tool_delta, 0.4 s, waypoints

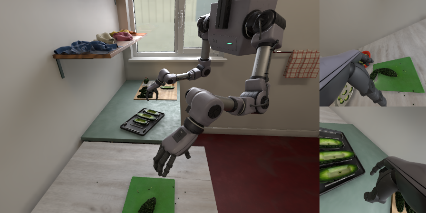R -76 585 1216, 0 100 0, -100 0 -2, 34, tips 15 13 124, 23 80 126, 5 44 74, -11 40 66, -27 38 60. L 34 435 414, 0 100 0, 93 0 37, 96, tips 15 12 123, 26 -105 124, 5 -106 125, -16 -106 122, -40 -102 103. Base. Camera 674, -1 47 88, 100 3 0

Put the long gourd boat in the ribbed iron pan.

R389458500500499556499t500500500i501501500m500500500r500500500l500500499 L500500500500500500500 B500500500
